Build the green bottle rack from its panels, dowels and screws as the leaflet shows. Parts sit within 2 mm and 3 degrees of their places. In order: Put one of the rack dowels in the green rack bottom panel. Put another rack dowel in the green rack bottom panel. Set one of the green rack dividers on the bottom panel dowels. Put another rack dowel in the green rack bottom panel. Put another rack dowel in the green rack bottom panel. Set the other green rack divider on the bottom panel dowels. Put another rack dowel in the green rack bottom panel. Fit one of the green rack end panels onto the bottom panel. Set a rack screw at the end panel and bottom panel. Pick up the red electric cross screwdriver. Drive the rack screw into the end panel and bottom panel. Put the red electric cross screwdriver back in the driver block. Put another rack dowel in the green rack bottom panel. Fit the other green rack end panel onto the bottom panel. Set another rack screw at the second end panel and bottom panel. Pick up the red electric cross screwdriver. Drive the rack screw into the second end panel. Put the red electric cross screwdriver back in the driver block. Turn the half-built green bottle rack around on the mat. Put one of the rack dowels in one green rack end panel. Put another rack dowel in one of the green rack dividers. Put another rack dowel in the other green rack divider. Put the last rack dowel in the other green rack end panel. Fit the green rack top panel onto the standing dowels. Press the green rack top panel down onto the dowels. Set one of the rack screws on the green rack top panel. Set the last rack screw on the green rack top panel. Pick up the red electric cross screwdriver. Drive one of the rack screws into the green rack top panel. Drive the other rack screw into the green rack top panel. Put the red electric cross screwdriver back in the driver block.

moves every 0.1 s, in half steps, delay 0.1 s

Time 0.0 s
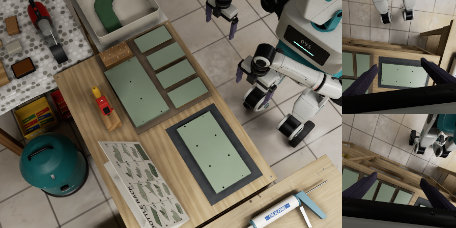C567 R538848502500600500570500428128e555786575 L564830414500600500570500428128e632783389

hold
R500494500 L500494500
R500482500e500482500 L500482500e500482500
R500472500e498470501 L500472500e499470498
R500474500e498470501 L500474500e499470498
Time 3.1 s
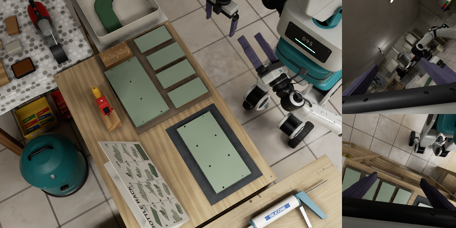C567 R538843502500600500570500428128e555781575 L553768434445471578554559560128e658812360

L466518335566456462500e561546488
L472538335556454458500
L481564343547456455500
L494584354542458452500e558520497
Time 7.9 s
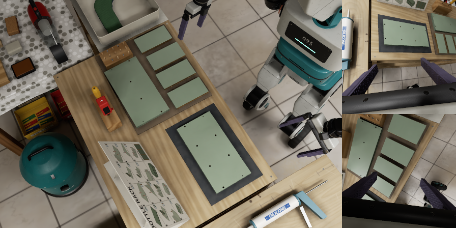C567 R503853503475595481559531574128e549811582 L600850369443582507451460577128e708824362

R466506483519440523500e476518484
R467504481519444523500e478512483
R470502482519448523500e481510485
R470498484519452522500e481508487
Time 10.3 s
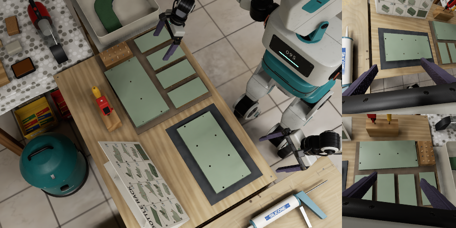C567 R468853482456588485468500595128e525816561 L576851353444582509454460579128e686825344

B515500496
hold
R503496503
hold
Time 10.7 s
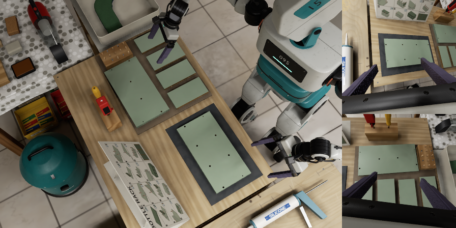C567 R464853480456588486469500595128e520816556 L571851350444582510455460580128e677825337

hold
hold
hold
R483514511500508500500
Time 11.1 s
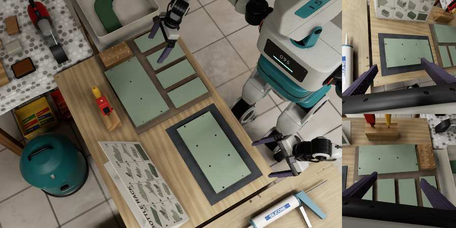C567 R464853480456588485469500595128e520816557 L571851350444582510455460580128e678825337

R463532523501516502464
R441552539501526502500
R423568550501536502460
R413576557499540502460
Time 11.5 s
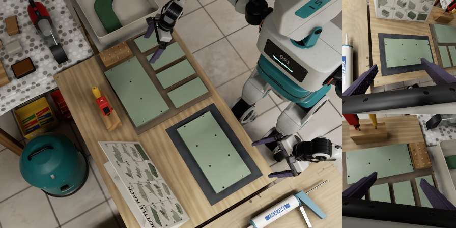C567 R454862486453588493484500599128e520817557 L571851350444582510455460580128e678825337

R409578558499542504460
R411576558501540504460
R420570553501536504460
R439554541501528504460
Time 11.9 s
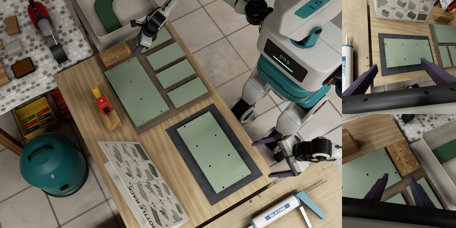C567 R435878499452587507515500599053e516819553 L571851350444582510455460580128e678825337

R460536527501520504476
R479516513
hold
hold
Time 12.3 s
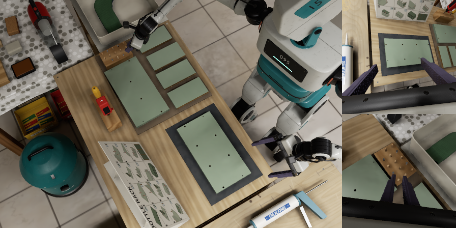C567 R427885504452587514527500596020e512822548 L571851350444582510455460580128e678825337

hold
R494516502500502500500
R488532503
R488538503
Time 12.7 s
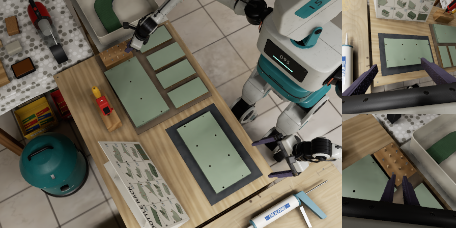C567 R427887504452587514527500596020e512822548 L571851350444582510455460580128e678825337

R494532502498500501500
R498518501
R502506499500500500500
hold
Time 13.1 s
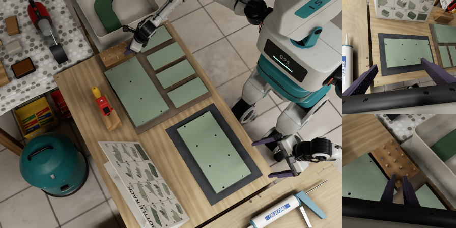C567 R425893504452587513528501596020e512824547 L571851350444582510455460580128e678825337

R500498500500500500480
hold
hold
hold
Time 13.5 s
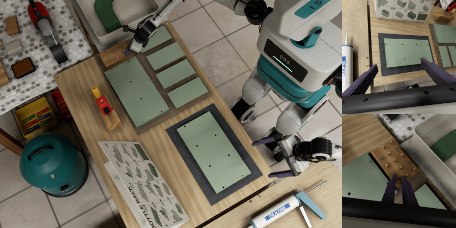C567 R425893504452587514528500596007e512824547 L571851350444582510455460580128e678825337

hold
hold
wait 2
R500478500
R501454498
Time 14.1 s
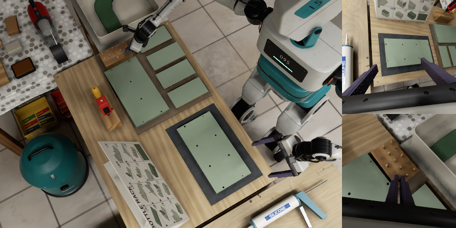C567 R425892505452587514528500596006e512824547 L571851350444582510455460580128e678825337

R511442486500496500500
R523444466500492500500
R545468434500482500500
R565494403500474500500
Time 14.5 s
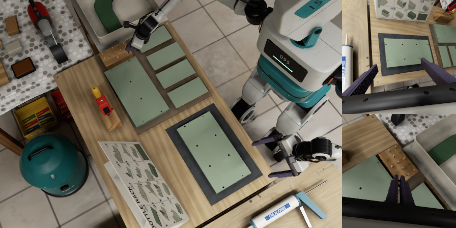C567 R429880499451586511523501597006e512822548 L571851350444582510455460580128e678825337

R576508390501472498500e487500485
R577508387499472498500
R577506387499470498500
R580508389499470498500
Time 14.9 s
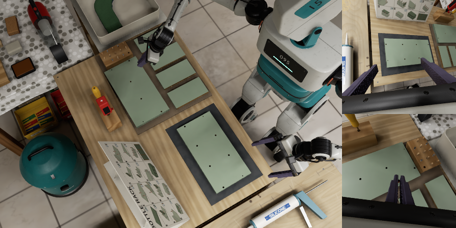C567 R446881475450586501501500600006e510822545 L571851350444582510455460580128e678825337

R578508389500470500500
R578508389500470500500
R580508389499470498500
R580506389499472498500e473516429
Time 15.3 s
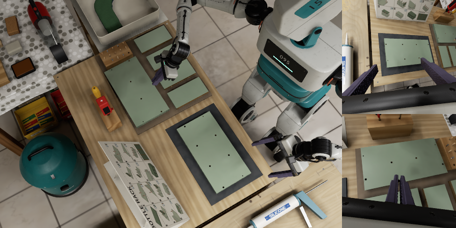C567 R463883451451586489479500598006e505826535 L571851350444582510455460580128e678825337

R580506389500472500500e474512420
R578506389498470501500
R578508389498470499500
R580508391499470498500
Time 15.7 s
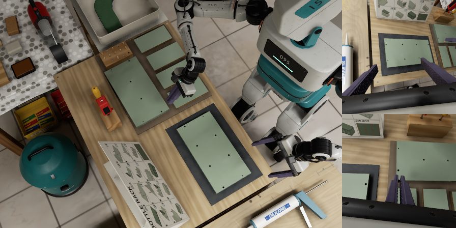C567 R481884426455586479458500591006e499829517 L571851350444582510455460580128e678825337

R580506391500470500500
R580506389498470501500
R580506389498470501500
R580506391500470500500
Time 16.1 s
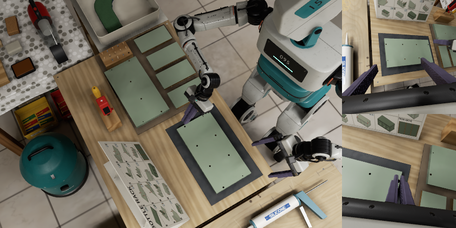C567 R499886402461587469438500579006e498833496 L571851350444582510455460580128e678825337

R582506390500470500500
R583506392498470499500
R577506396498472499500
R570506406498474501500
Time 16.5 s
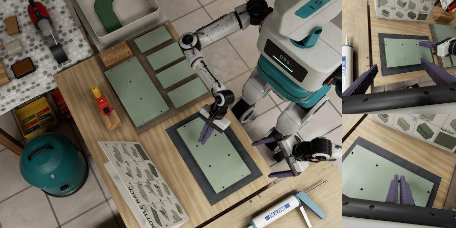C567 R517887378469587462422500563006e504835474 L571851350444582510455460580128e678825337

R554504428498480501500
R536502452498486501500
R516500476
hold
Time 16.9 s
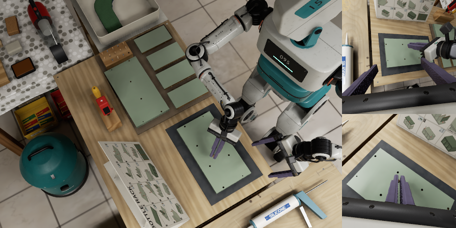C567 R528888364474587457415500552006e511835460 L571851350444582510455460580128e678825337

R500500500499500498500
hold
R498502499
R489506484
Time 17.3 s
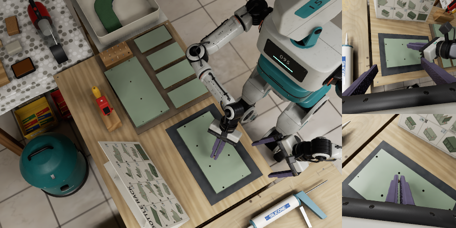C567 R528888364474587457415500552006e511835459 L571851350444582510455460580128e678825337

R483514470
R482522466
R483524470
R490520480
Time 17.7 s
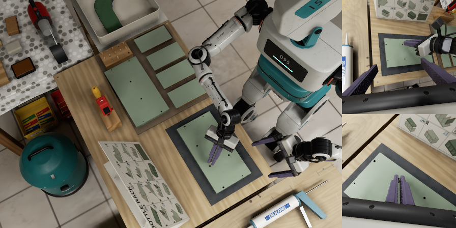C567 R524892358474587458415500552006e513836457 L571851350444582510455460580128e678825337

R496516493
R499518498
R498518501
R500512500
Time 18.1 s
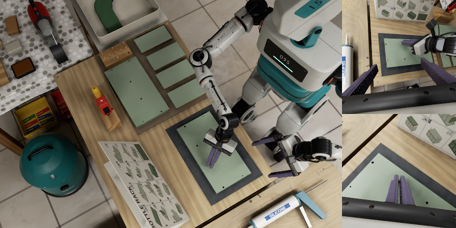C567 R523896356474587457415500552006e515837455 L571851350444582510455460580128e678825337

hold
hold
hold
R499516498
R499524496502498499500
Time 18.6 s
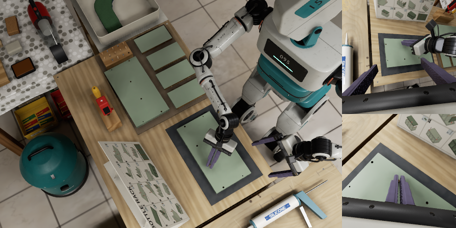C567 R523896356474586457415500552006e515838456 L571851350444582510455460580128e678825337

R499530496
R499534496503500497500
R499532496
R499528496
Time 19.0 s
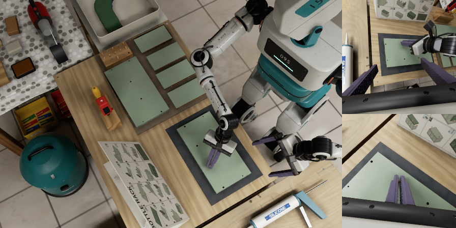C567 R523898356474587457415500552006e515839455 L571850350444582510455460580128e678825337

R502514499500500500500
R502502501498500501511
R502498501
hold
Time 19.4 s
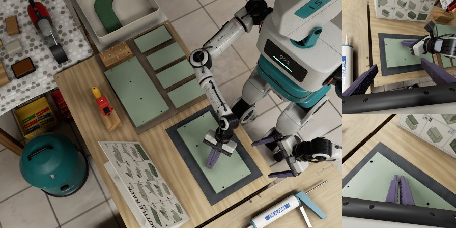C567 R523898356474586457415500552006e515839456 L571851349444582510455460580128e678825337

hold
hold
hold
hold
hold
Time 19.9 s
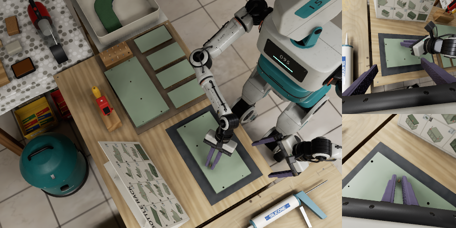C567 R523897356474586457414500552017e515839456 L571851350444582510455460580128e678825337

R499476502
R495456510500502500500
R471458544500510500500e470474532
R443474582500520500500
